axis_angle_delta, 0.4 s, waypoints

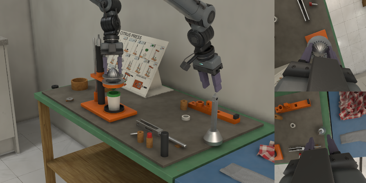R 499 -494 1013, 35 2 -94, 5 -100 0, 45. L 377 -35 983, -17 -29 -94, -87 49 1, 51. Base. Camera -523 -1416 1467, 56 76 -33, 80 -60 -1

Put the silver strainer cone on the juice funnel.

right position: 0.7 0.0 -1.9; rotation: -0.01 -0.01 1.00 1.2; gripper: 3.8
left position: 0.1 0.1 -0.8; gripper: 4.1
